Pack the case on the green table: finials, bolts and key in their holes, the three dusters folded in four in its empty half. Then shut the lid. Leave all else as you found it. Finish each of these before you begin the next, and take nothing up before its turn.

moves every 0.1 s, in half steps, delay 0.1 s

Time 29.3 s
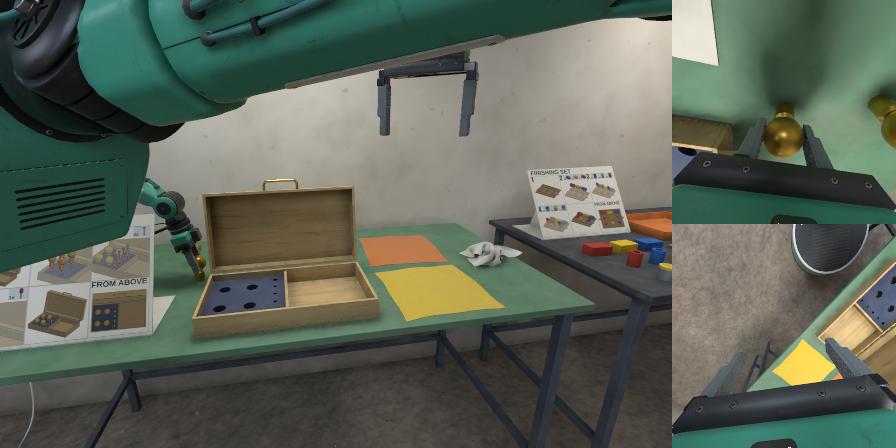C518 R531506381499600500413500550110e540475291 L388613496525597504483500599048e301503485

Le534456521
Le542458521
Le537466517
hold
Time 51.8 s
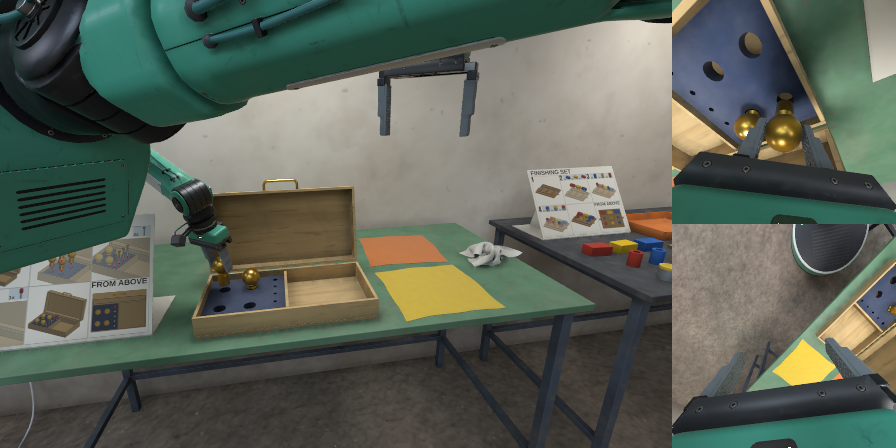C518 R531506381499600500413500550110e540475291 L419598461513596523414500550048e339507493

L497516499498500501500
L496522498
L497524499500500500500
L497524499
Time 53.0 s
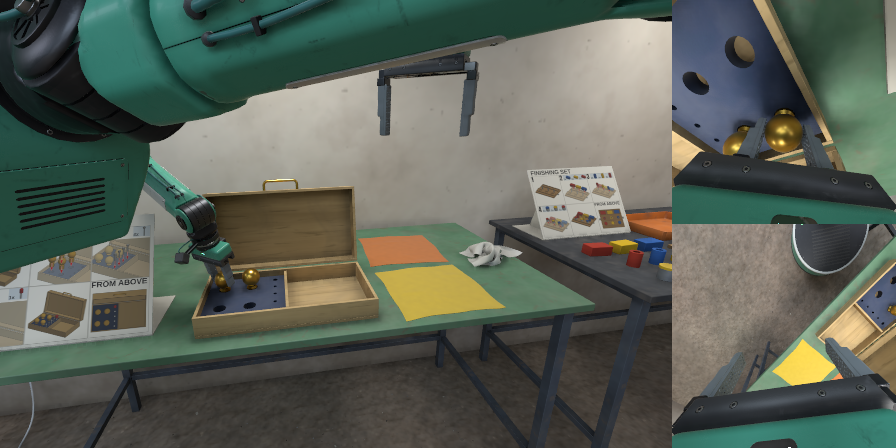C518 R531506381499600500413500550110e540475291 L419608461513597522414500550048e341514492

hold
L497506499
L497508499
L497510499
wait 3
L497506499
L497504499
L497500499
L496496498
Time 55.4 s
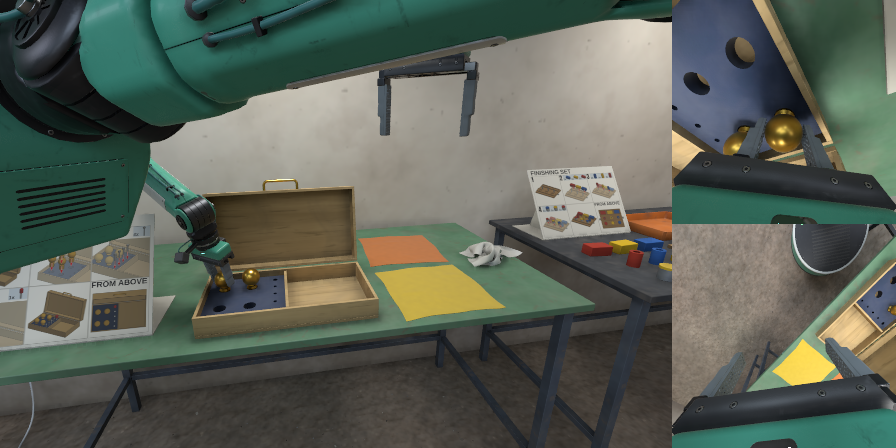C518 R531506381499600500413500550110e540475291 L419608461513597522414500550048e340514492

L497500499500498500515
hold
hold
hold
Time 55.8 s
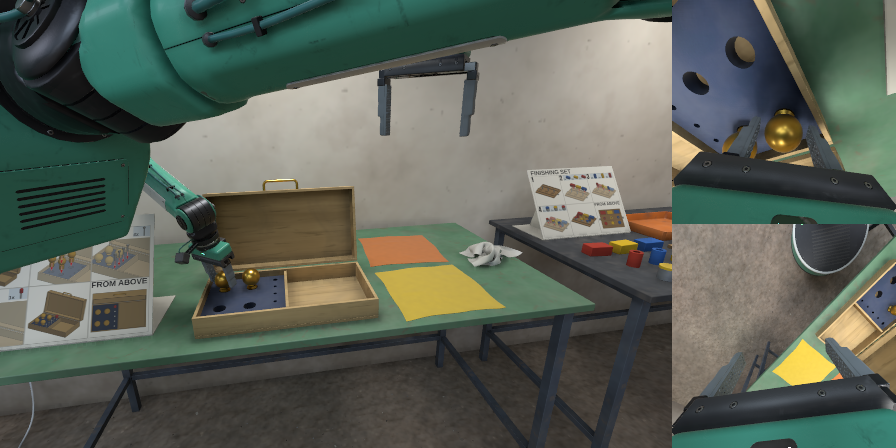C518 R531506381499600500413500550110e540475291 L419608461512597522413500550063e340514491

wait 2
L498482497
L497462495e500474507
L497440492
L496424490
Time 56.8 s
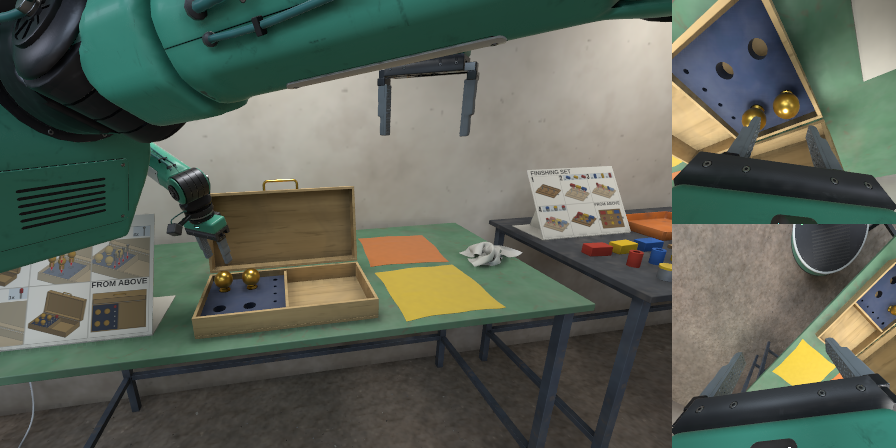C518 R531506381499600500413500550110e540475291 L418584458513597522413500550063e337499494

L486394497
L485396498500500500500
L482396502
L472402508e456438494
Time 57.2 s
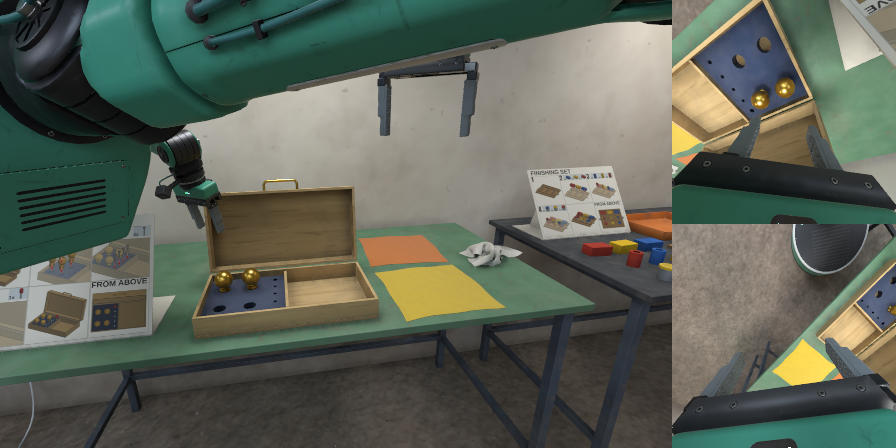C518 R531506381499600500413500550110e540475291 L416563458513597522413500550063e332486495

L453416523497502502500e426444488
L435436536495504503500e397462480
L419460549493506504500e381482469
L412478556492506505500e380496460
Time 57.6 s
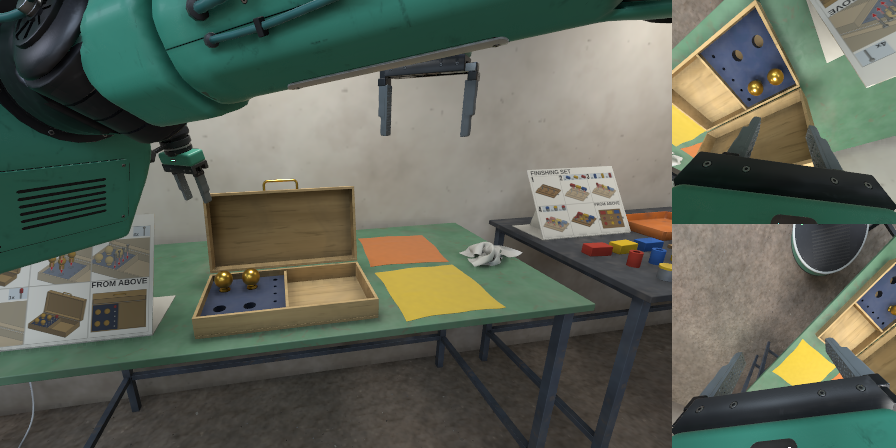C518 R531506381499600500413499550110e540475291 L406547463512597520414500552063e313477490

L409486558492506505500e377504452
L410490557493506504500e386508447
L408494553494506506500
L408502549494506506500
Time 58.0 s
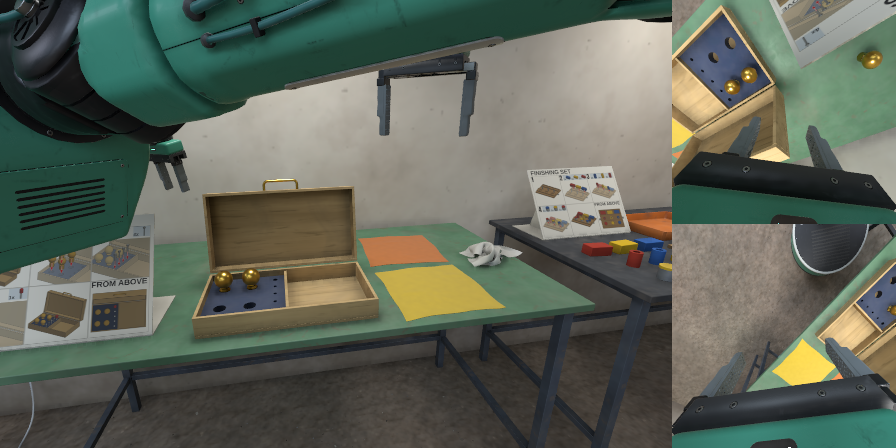C518 R531506381499600500413500550110e540475291 L388544475510598514417501556063e288479479

L406510545494506506500
L402518540496506505500
L402526536496506505500
L403530533496506505500
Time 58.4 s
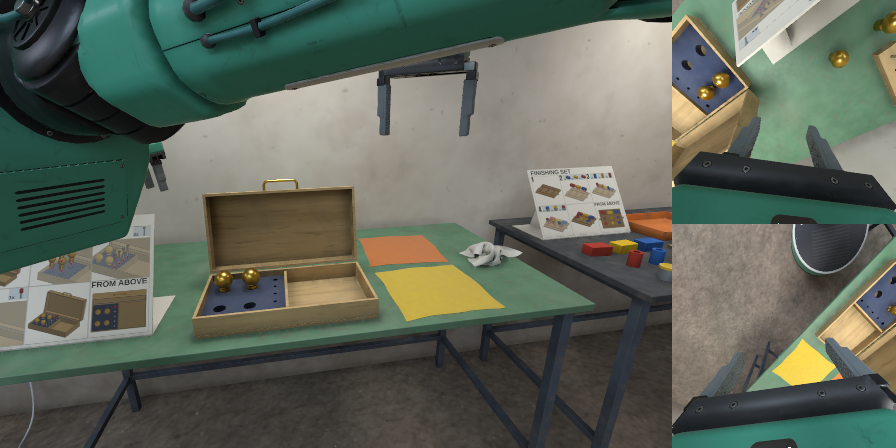C518 R531506381499600500413500550110e540475291 L368547485507599510420500560063e271484465

L405534529495506503500
L408538527497506502500
L416552520498504504500
L425566509498504504500
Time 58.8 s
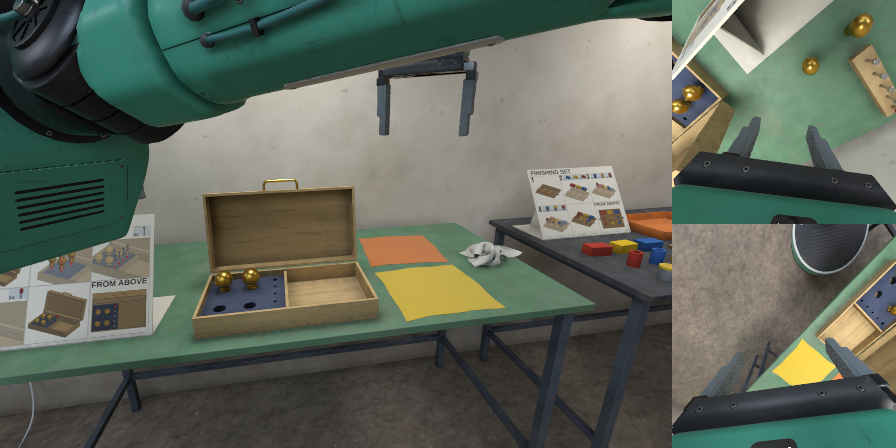C518 R531506381499600500413500550110e540475291 L349555491506600506422501563063e260488452

L440582498
L454590487
L464594480
L467592478
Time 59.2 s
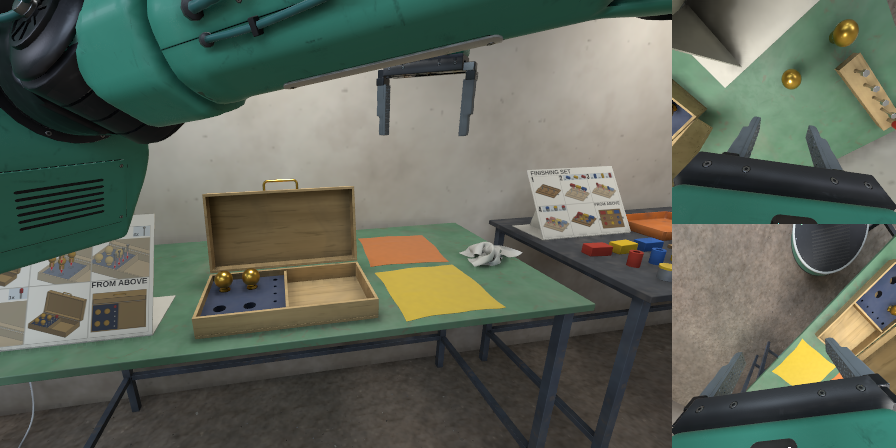C518 R531506381499600500413500550110e540475291 L338572490505600505423501564063e256489447

L470588479
L472578482
L479560485
L485542488
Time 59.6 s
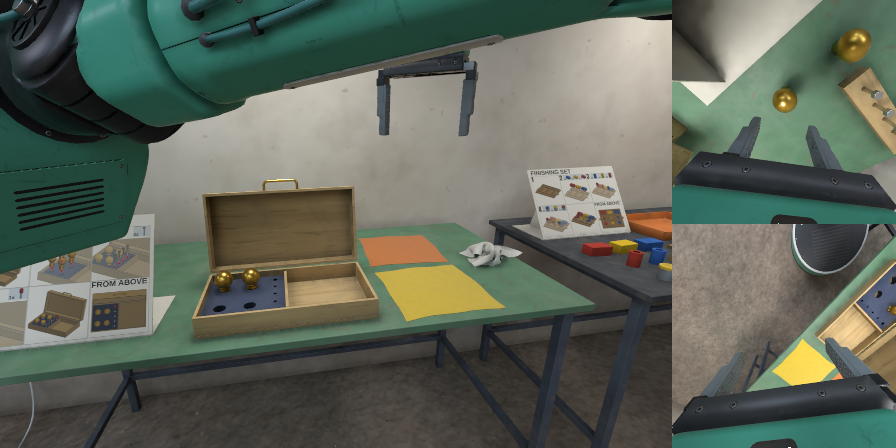C518 R531506381499600500413500550110e540475291 L332590487505600505423501564063e257490448

L491522494
hold
hold
hold
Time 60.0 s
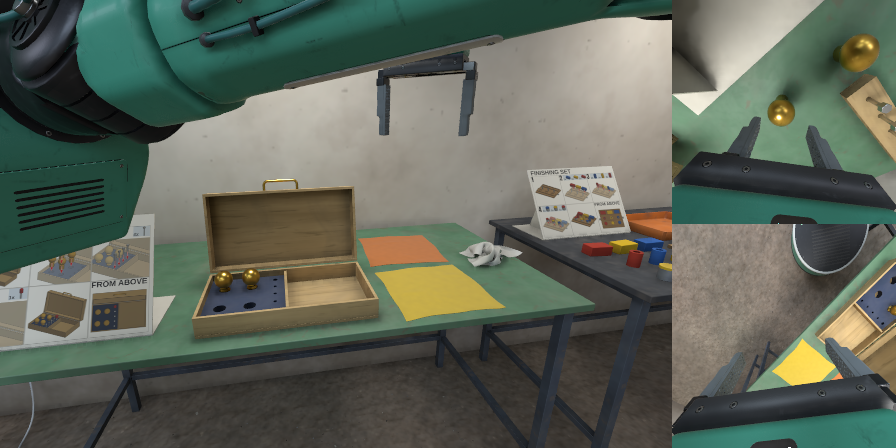C518 R531506381499600500413500550110e540475291 L330594486505600505423501564063e257490448

hold
hold
L502498496
hold
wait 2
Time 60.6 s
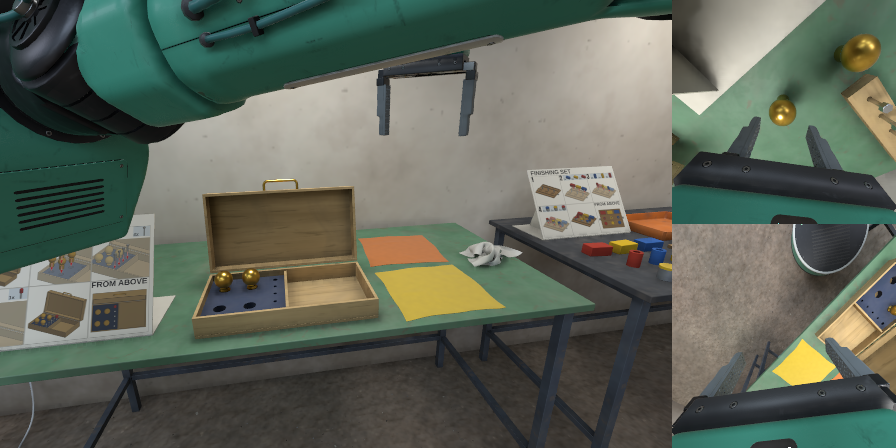C518 R531506381499600500413500550110e540475291 L331594485505600505423501564063e257490448

L500510500
L500522500
L502538499501502502500
L502546499
L502552499
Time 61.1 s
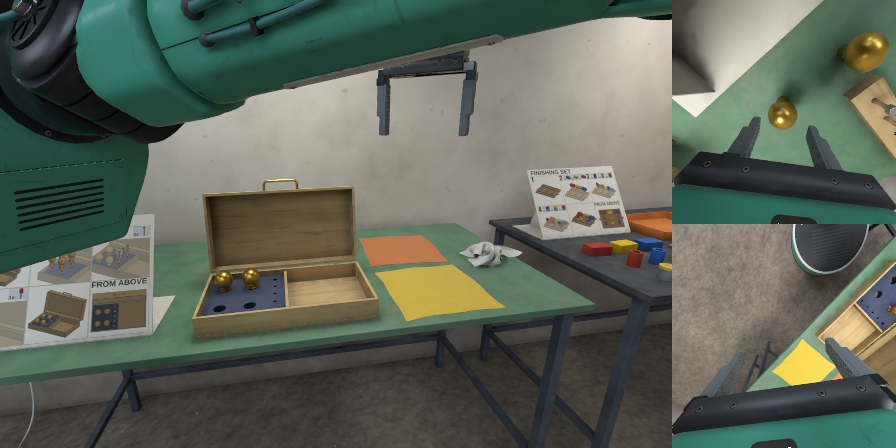C518 R531506381499600500413500550110e540475291 L331600486504600505424500564063e260492453

L502550499
L502540499
L500528500
L500514500
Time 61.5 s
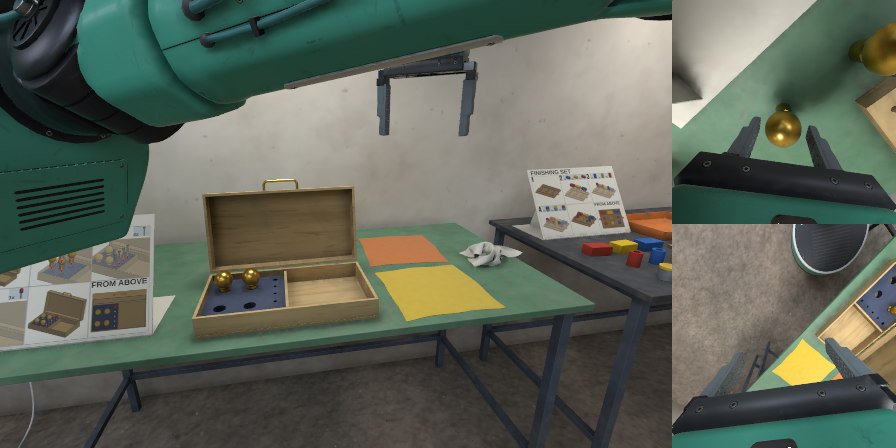C518 R531506381499600500413500550110e540475291 L332610486504600505424500564063e264494458

L499504498
hold
hold
L499498498502500499495
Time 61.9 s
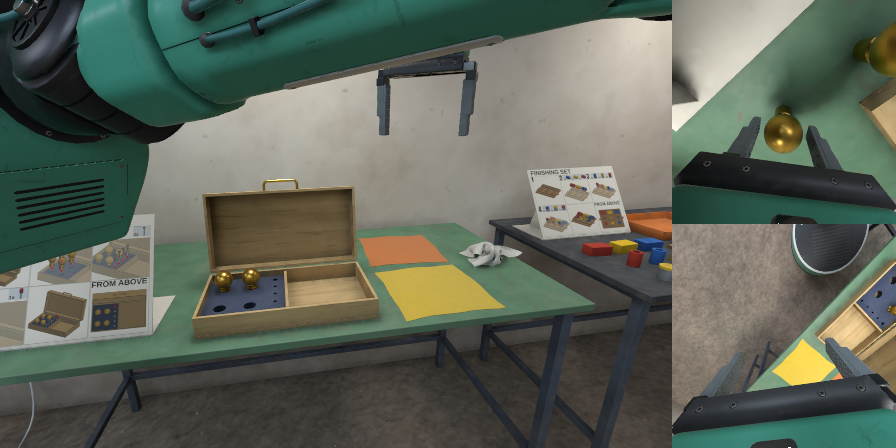C518 R531506381499600500413500550110e540475291 L332611486504600505424500564063e264495458

hold
L499498498500500500495
hold
L499500498500500500495
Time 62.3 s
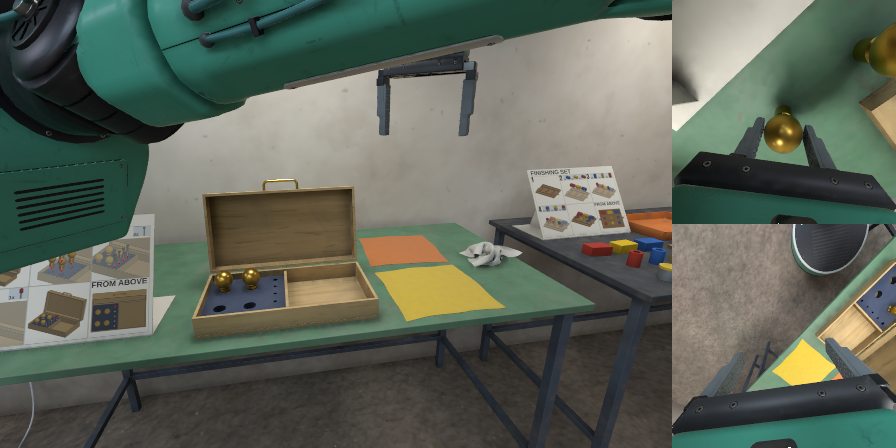C518 R531506381499600500413500550110e540475291 L332611486504600506424500564053e264495458

L499500498
L499500498500500500495
hold
L499500498500500500495
L499500498500500500504
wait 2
L501484502
L500466504
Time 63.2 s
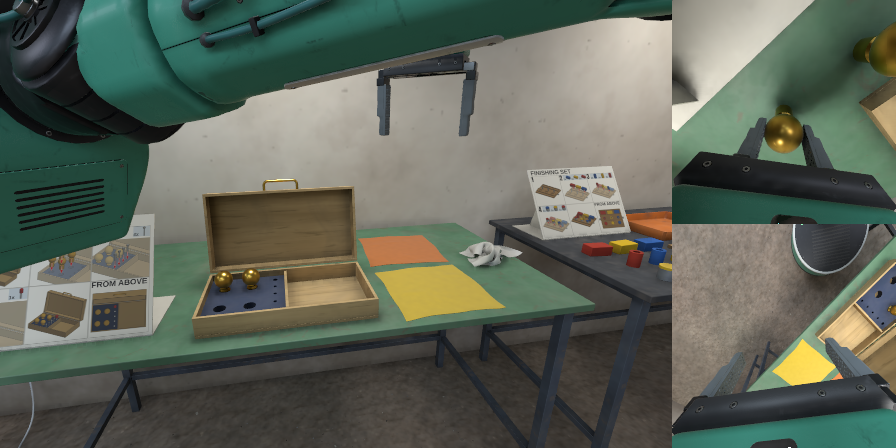C518 R531506381499600500413500550110e540475291 L332611486504600506424500564048e264494458

L501444509
L502428511
L504414514
L505408516
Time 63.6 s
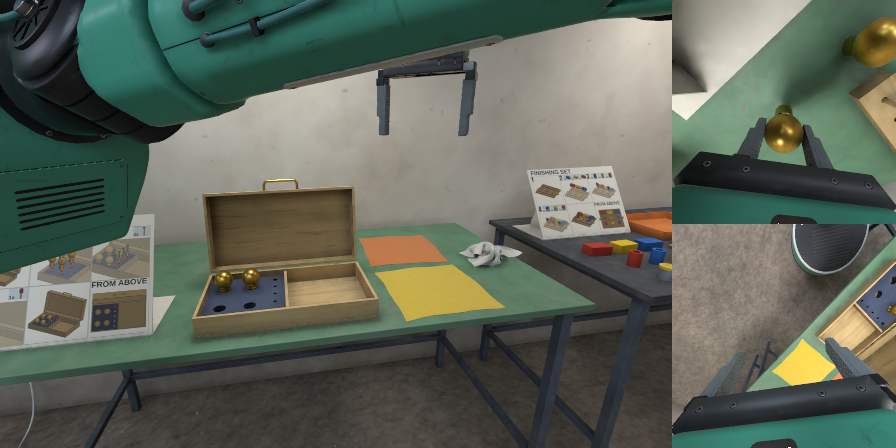C518 R531506381499600500413500550110e540475291 L332599488504600506424500565048e260491452

L510406515
L513406513
L521406510
L529408508
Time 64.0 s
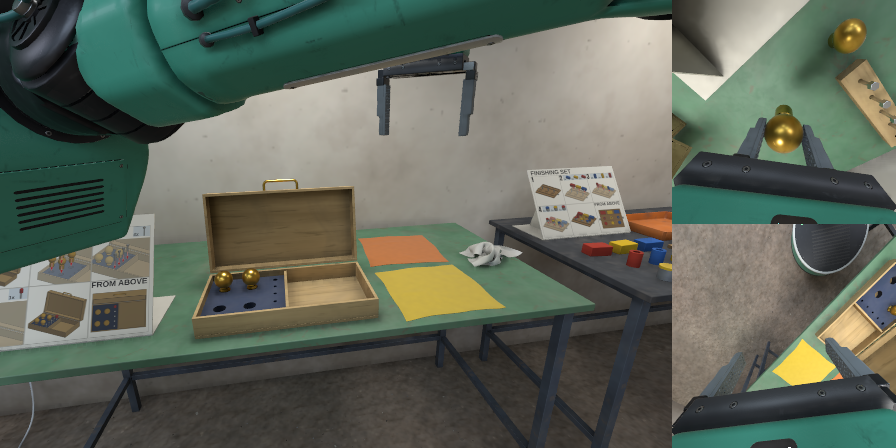C518 R531506381499600500413500550110e540475291 L334580491504600506424499565048e256489447

L538410504
L542412502499500498500
L545414500
L545416500
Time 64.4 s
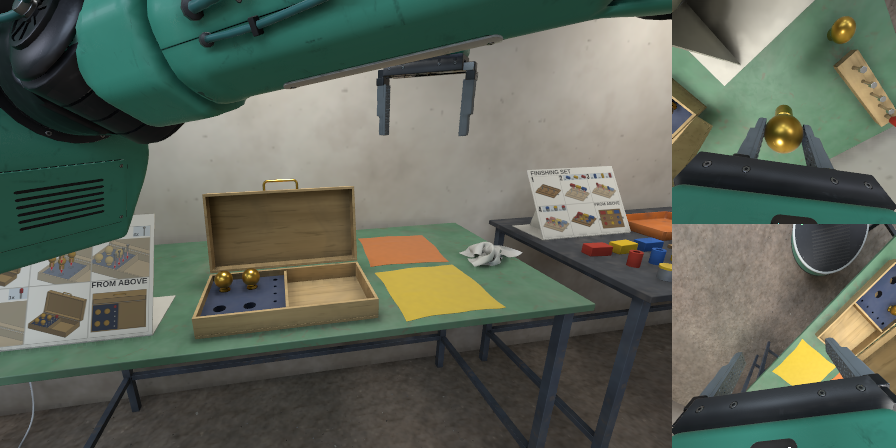C518 R531506381499600500413500550110e540475291 L342561493505600506424500565048e258488450

L550418497
Re499498503 L554422492e531486542
L562432482
L570446472
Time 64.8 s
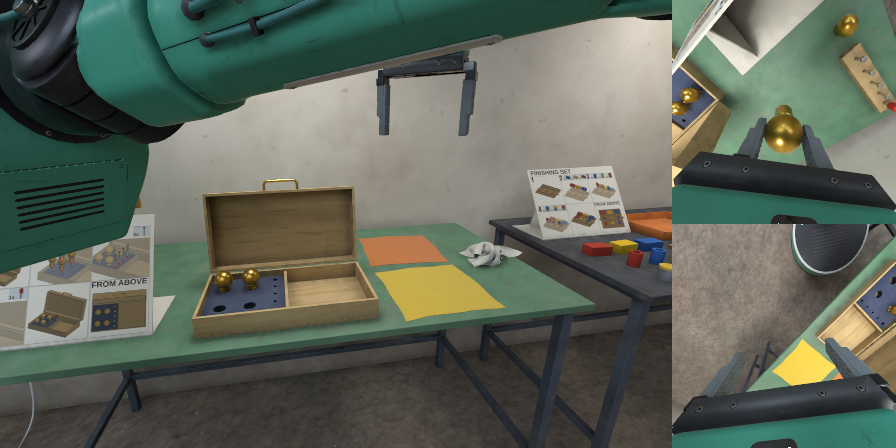C518 R531506381499600500413500550110e540475291 L353545492505600506424500565048e264486458

L578468458
L579482450
L580488447
L580492447e572484561
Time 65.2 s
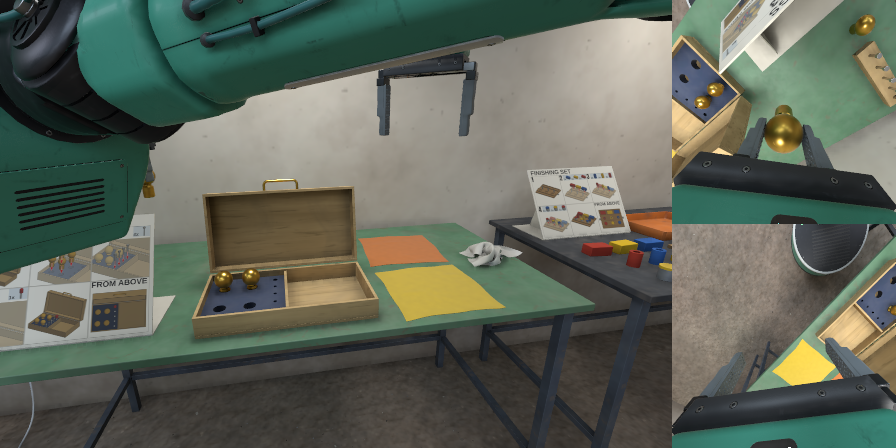C518 R531506381499600500413500550110e540475291 L369539483504600506424500565048e276484471

L580496447502498499500e578480560
L579500445
L579506445500496500500
L579508445499494498500
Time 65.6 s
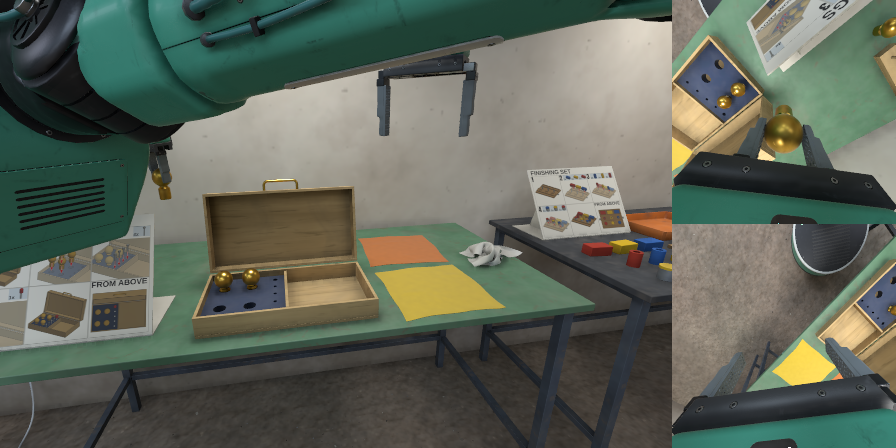C518 R531506381499600500413500550110e540475291 L386539473504600506423499564048e294481483

L576514445499492498500
L574518444499492498500e606498540
L574520444499492498500e607496534
L575520446501492497500
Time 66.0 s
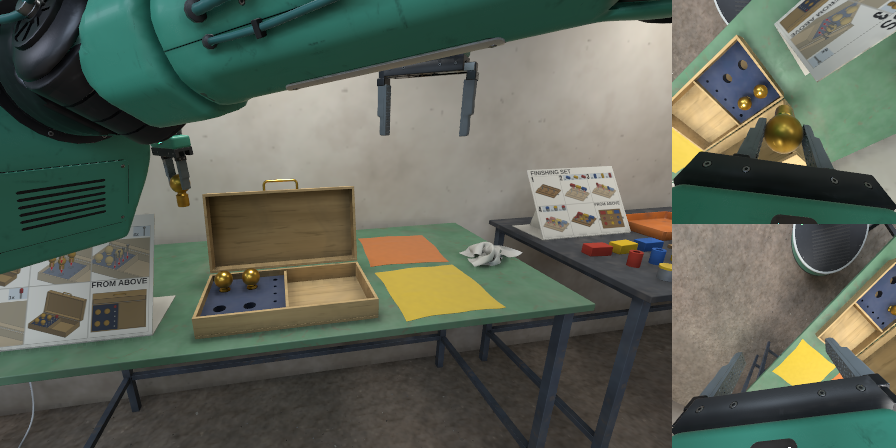C518 R531506381499600500413500550110e540475291 L402543462504600506419500559048e316480492

L575520446500492500500
L573520447500492500500
L572524445499492498500
L569530449501492497500
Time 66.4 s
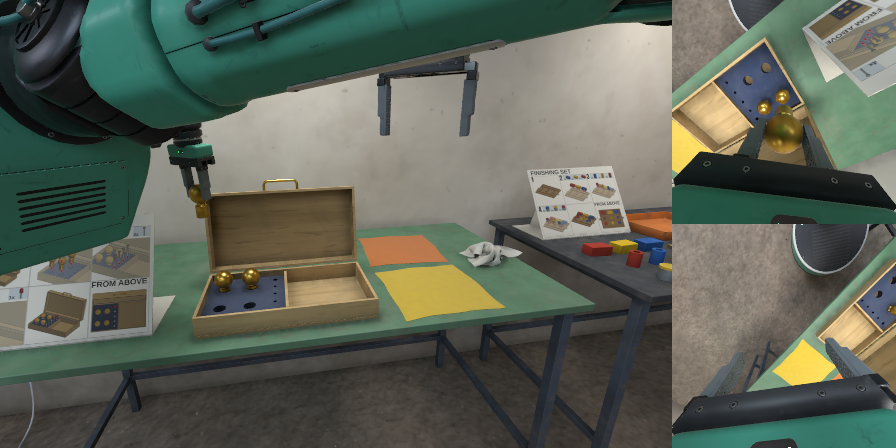C518 R531506381499600500413500550110e540475291 L418547451503600506416499554048e340483495

L564544455499494498500
Re501496502 L557556464500496500500e584534494
L548570475e566542492
Re501494502 L539580483e554546492
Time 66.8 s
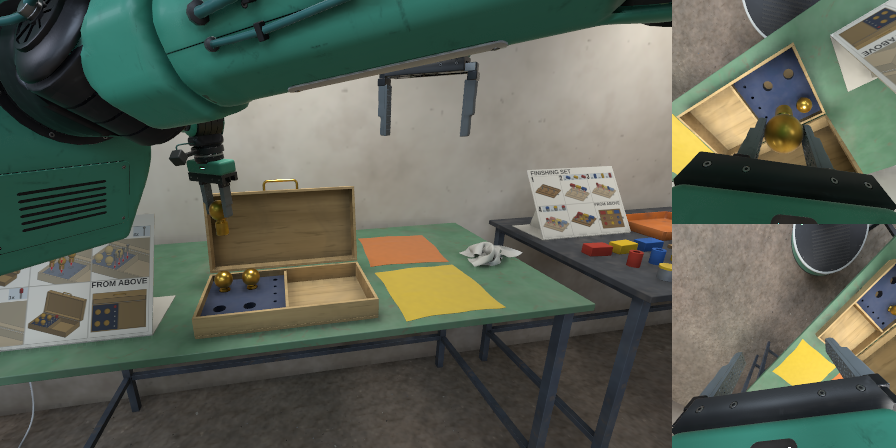C518 R531506381499600500413500550110e540475291 L431558442503600506414499551048e358490494

L533586489501500497500
L530588491
L526584493
L519588493
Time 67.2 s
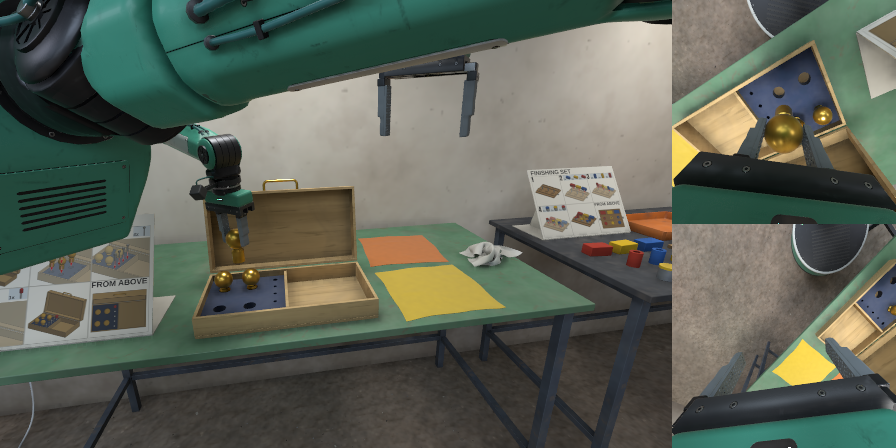C518 R531506381499600500413500550110e540475291 L439576440503600506414500550048e366502491

L511584495e519550485
L503576498e513542487
L497558499e508530490
L496542500e503522493
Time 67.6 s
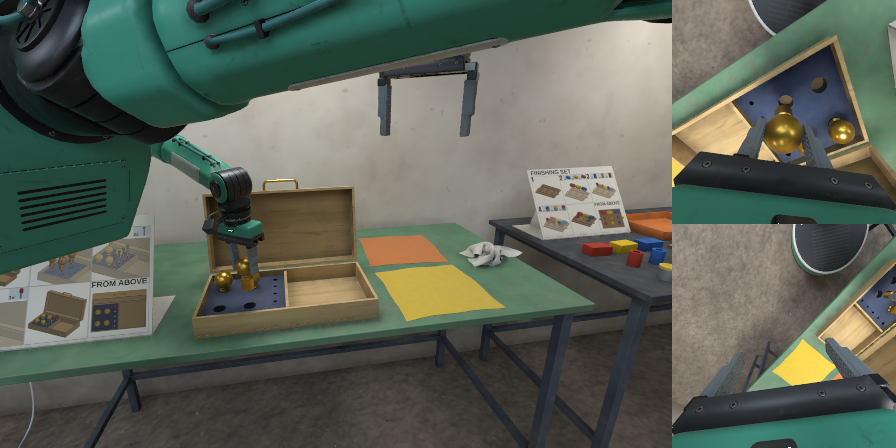C518 R531506381499600500413500550110e540475291 L441593439503600506414500550048e369511489

L497520499e502512496
Le501508497
hold
hold
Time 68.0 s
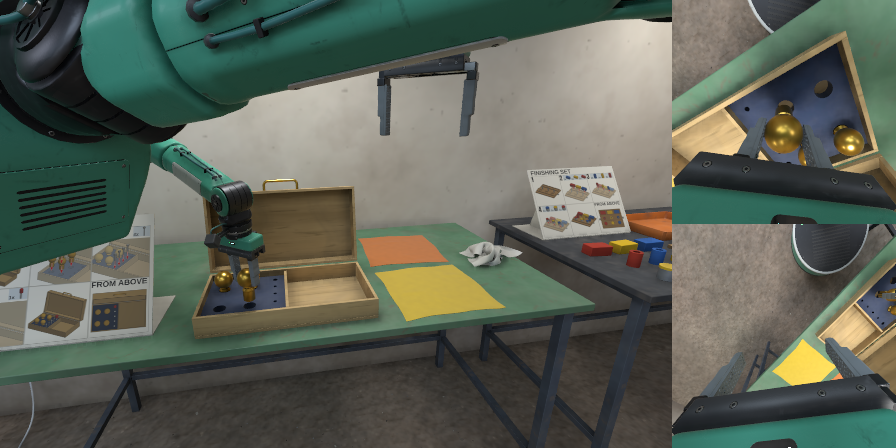C518 R531506381499600500413500550110e540475291 L441597439504600506414500551048e369512488

hold
hold
L496498500
L493498500
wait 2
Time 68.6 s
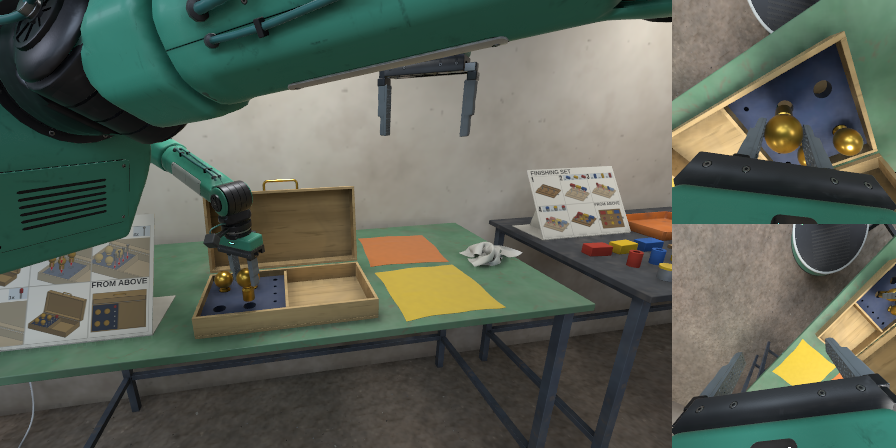C518 R531506381499600500413500550110e540475291 L441597439504600506414500551048e369512488

hold
L498502501
L497508502
L497512502
L497516502
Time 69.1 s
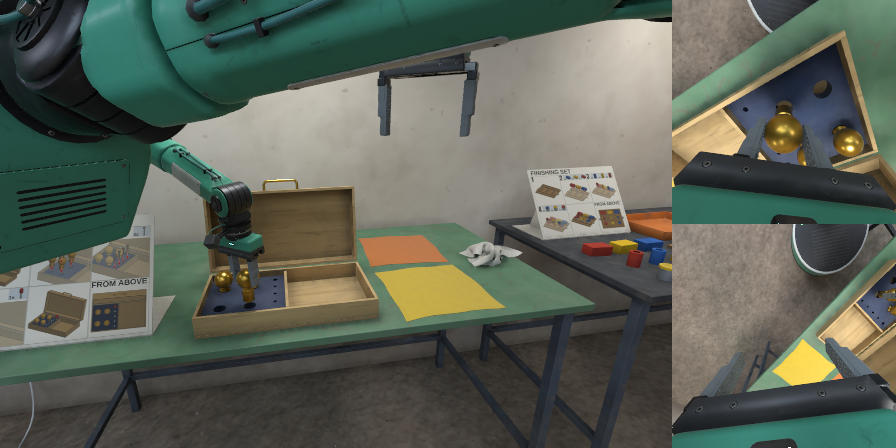C518 R531506381499600500413500550110e540475291 L441598439504600506414500551048e368514488

L497520502
L497524502
L497524499
L496524498
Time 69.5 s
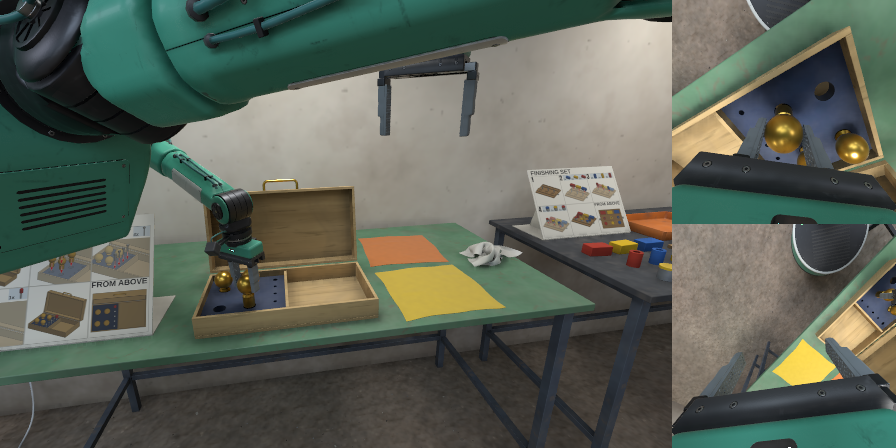C518 R531506381499600500413500550110e540475291 L441603440504600506414500551048e368517487

L497522499
L497518499e507506496
L497514499
L497508499
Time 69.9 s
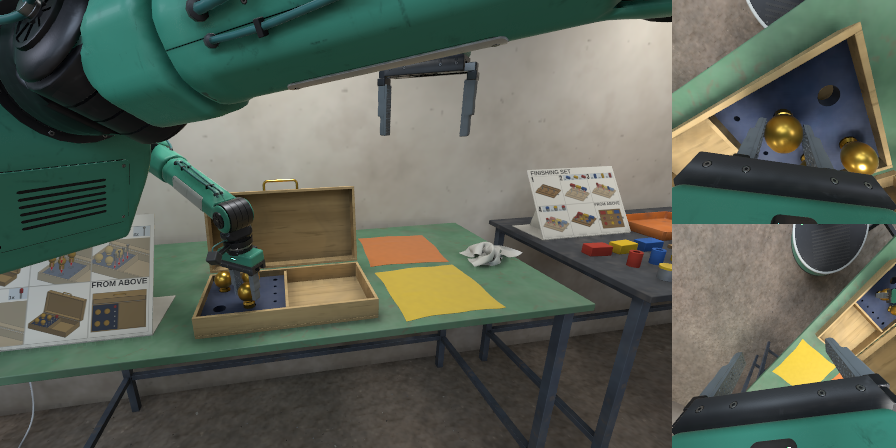C518 R531506381499600500413500550110e540475291 L441608439504600506414500551048e369519486

L497504499500498500500
hold
hold
L497500499500500500516
